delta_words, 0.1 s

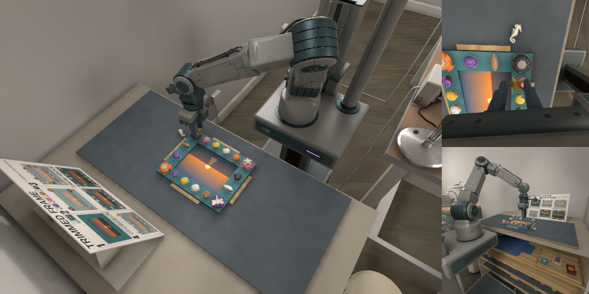R -113 765 621, 0 100 -1, 49 1 87, 28. Base. Camera 864, -3 82 58, 100 4 0

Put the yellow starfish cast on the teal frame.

R left 12 away 24 cw 6 close 10 B500500500
